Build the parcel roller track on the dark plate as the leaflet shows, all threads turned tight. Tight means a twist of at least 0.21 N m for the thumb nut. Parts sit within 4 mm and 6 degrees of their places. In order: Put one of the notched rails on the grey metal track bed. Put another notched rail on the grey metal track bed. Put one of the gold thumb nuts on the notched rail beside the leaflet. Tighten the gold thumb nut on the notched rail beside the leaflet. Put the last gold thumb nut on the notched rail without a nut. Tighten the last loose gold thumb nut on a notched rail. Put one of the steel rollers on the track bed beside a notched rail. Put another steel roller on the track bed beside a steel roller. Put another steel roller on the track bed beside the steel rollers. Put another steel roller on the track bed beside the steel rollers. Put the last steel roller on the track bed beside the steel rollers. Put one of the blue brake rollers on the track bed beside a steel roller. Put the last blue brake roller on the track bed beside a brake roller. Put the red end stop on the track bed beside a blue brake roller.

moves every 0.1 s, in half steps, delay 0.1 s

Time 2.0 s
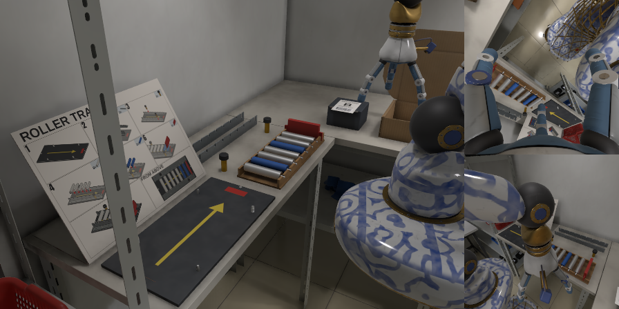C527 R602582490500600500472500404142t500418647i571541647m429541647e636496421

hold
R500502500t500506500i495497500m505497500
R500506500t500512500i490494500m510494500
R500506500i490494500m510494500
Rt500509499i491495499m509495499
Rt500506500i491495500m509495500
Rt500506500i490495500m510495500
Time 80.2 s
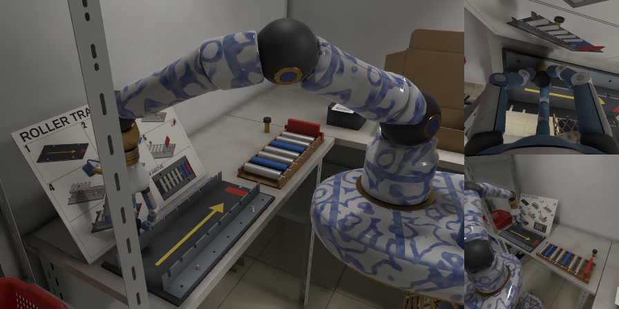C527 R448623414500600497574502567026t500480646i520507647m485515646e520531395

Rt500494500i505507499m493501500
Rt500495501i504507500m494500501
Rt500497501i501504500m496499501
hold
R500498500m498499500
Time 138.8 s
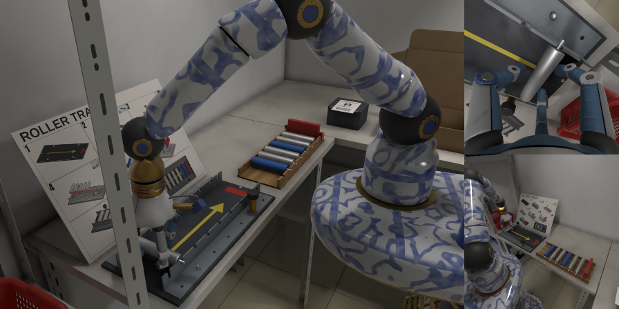C527 R461628397497600502447500415051t500463647i527516646m472516646e526517407

Rt500505500
Rt500505500
R500498500t500504500
R500486500
R500470503
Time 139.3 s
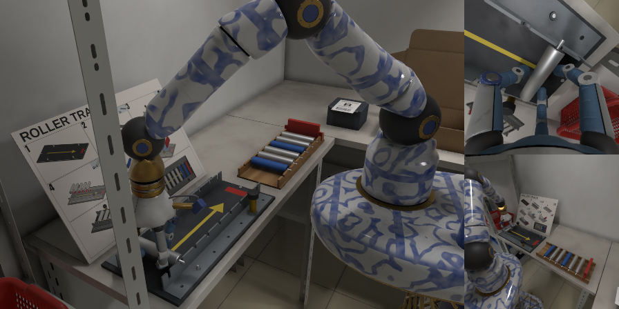C527 R461628397497600502448500415044t500470646i526515647m474515646e526517407

R503448505
R509434512498500499500
R523442533
R535464556
R548482575
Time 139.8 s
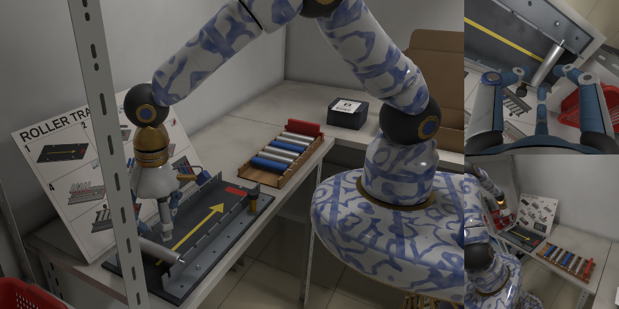C527 R465615402497600501448499415043t500470646i526515647m474515646e532509411

R557494586
R561498591
R561498591
R561500591500500497500e535476530
R561500591
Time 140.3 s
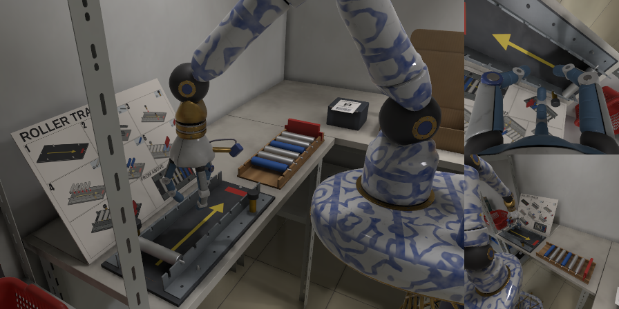C527 R481613426497600500448499415043t500470646i526515647m474515646e543499422

R561500591
R562500592
R560500592
R559498590
R561498591502500497500
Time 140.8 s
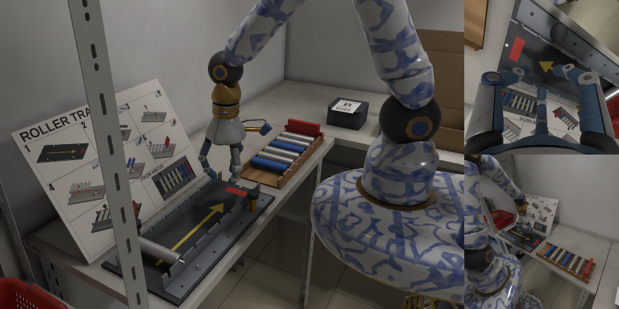C527 R498614450498600500448499415043t500470646i526515647m474515646e552494431

R561500591
R561500591500498497500
R561500591
R561500591
R562500592
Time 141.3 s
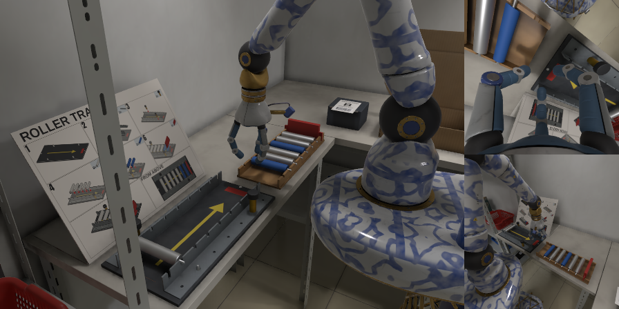C527 R514613475499600499449499414043t500470646i526515647m474515646e559493439

R561500591
R557504586501500498500
R547518567
R533534549e477518530
R517536526501500498500e474518523
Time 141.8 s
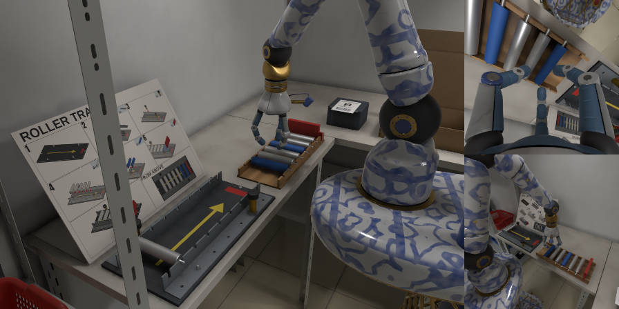C527 R529616496499600499449499414043t500470646i526515647m474515646e560494449

R505530509
R502518501
hold
hold
hold
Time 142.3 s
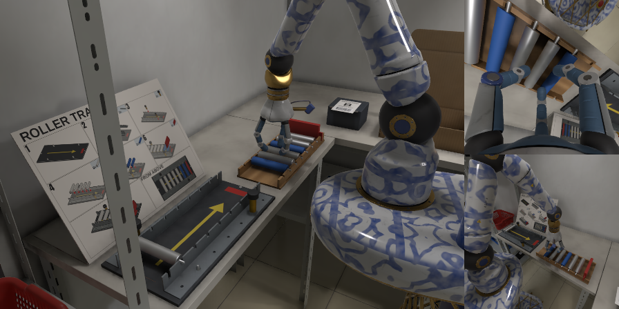C527 R531622498500600499449500414043t500470646i526515647m474515646e556497453

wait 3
R498512499
R498524499
R498530499
R498532499502500501500
R500530500
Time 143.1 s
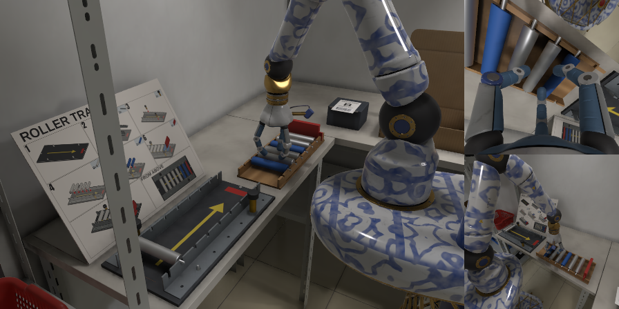C527 R530626498500600499449500414043t500470646i526515647m474515646e553499455

R501524498
R501514498
hold
Rt500497501
R500502500t500500501i497500500m502500500
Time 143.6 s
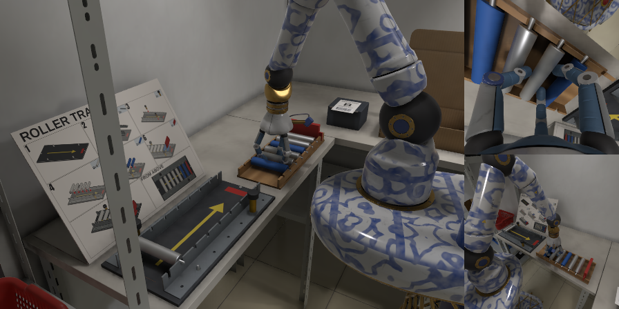C527 R530631498500600500449500414041t500473646i525513647m474513646e551501458

Rt500503501i495499500m504499500
hold
Rt500498500i495498500m504499500
Ri500500499m504498500
Ri501500500m504498500
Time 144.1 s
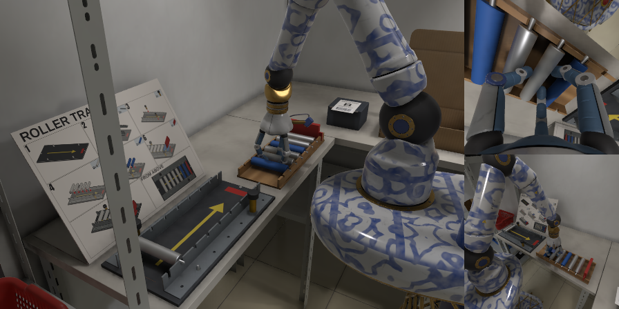C527 R530631498500600500449500414036t500474647i522513647m477513646e551501458

Ri501501500m504498500
Rt500505499i493496498m505497498
Rt500514495i482490492m516491492
Rt500522490i473485483m524486484
Rt500524489i476484484m523485484
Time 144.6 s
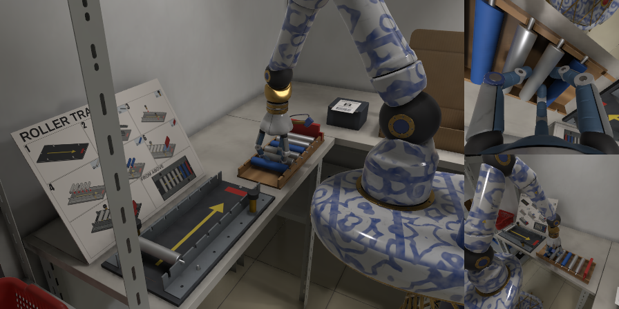C527 R530631498500600500449500414028t500474646i517511645m483511646e551501458

Rt500526488i485484489m515485489
Rt500524489i487486490m514487490
hold
hold
hold
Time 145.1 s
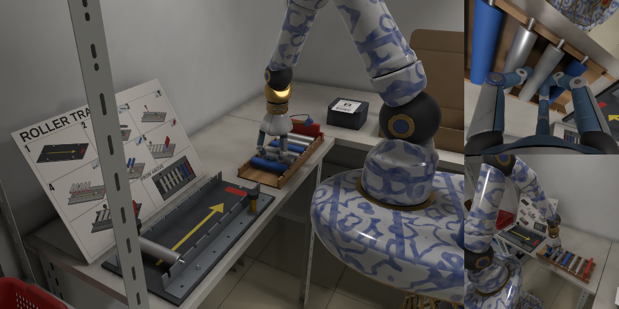C527 R530631498500600500449500414015t500475646i506509641m494509641e551501458

hold
R500488500
R500474500
R500454500
R498438499
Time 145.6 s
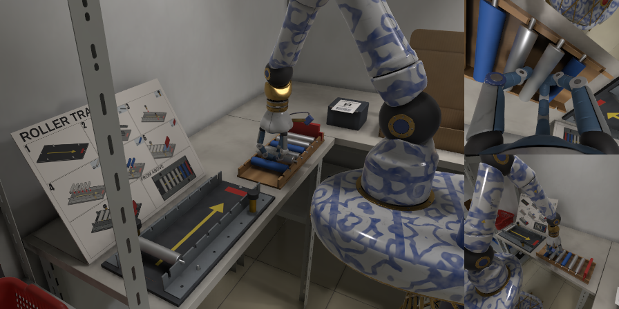C527 R530629498500600500449500414015t500475646i506509641m494509641e553500457

R491434488
R481440472
R465460450
R450480428
R443494417
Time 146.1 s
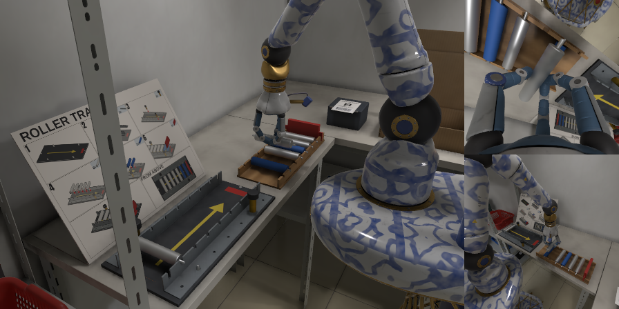C527 R526614492500600500449500414015t500475646i506509641m494509641e560494446

R440498415
R439500412
R441500413
R439500412
R439500412
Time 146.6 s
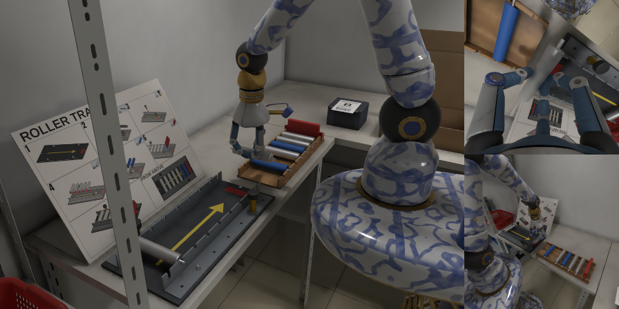C527 R510613469500600501449501414015t500475646i506509641m494509641e558493438

R439500412
R441500413e470510467
R441500413
R442500412
R441500413
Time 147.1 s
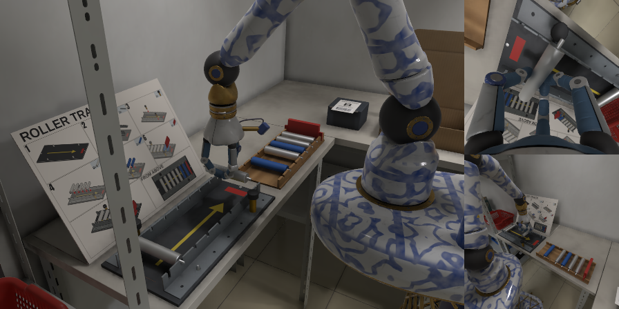C527 R494613445500600501449501414015t500475646i506509641m494509641e550495429

R443500414
R441500413
R441500413
R443500414
R445502418
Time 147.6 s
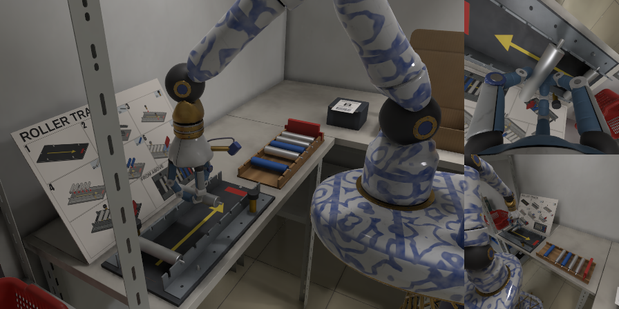C527 R478614422500600501449501414015t500475646i506509641m494509641e541501420

R455516434
R467532454
R483534476
R496528492
R501514498
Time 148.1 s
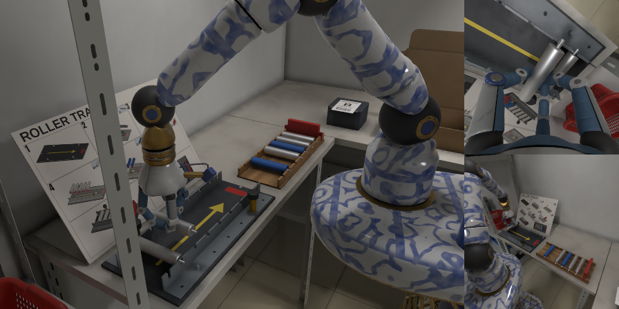C527 R467619406500600501449501414015t500475646i506509641m494509641e532509413

hold
hold
hold
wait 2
R502504501503500502500
R502508501503500505500
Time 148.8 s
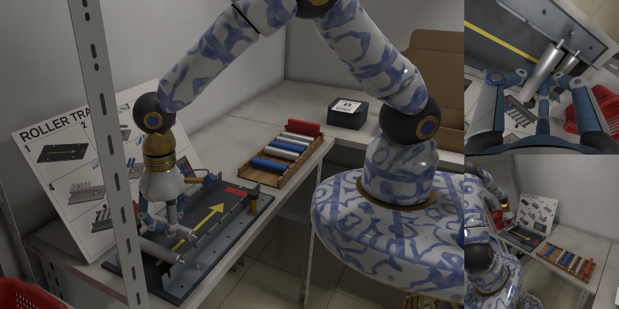C527 R467621406499600501449500414015t500475646i506509641m494509641e531510413

R502510501504500508500
R500510503
R502508501
R504508498
R504510498498502496500e493508492
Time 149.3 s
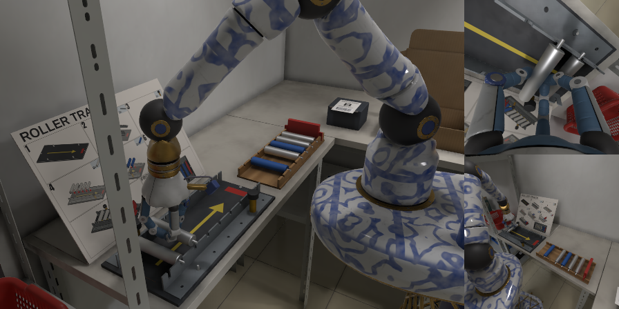C527 R467624407496600503449500414015t500475646i506509641m494509641e532510412

R500516500497500495500
R497516500497500495500
R498512503498500496500
R499508502
hold
